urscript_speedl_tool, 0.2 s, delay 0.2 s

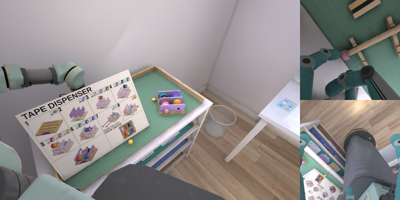R 423 149 83, 0 100 0, -47 0 -88, 142, tips 0 -82 147, 71 41 147, -71 41 147. L -309 567 464, 0 100 0, -62 0 78, 41, tips 0 -29 102, 25 -14 146, -25 -14 146. Base. Head 22 46. Camera 634, 0 72 70, 100 0 0

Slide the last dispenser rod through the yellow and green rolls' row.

speedl(in_tool([0.000, 0.000, 0.000, 0.00, 0.00, 0.00]), a=5) # right
rq_move(0) # right
set_thumb([0.000, 0.000, 0.000]) # right
set_index([0.000, 0.000, 0.000]) # right
set_middle([0.000, 0.000, 0.000]) # right
speedl(in_tool([0.002, -0.003, 0.065, 0.00, 0.00, 0.00]), a=5) # left
rq_move(181) # left
set_thumb([0.000, 0.000, 0.000]) # left
set_index([0.000, 0.000, 0.000]) # left
set_middle([0.000, 0.000, 0.000]) # left
set_base([0.000, 0.000, 0.00])
set_head([0.00, 0.00])
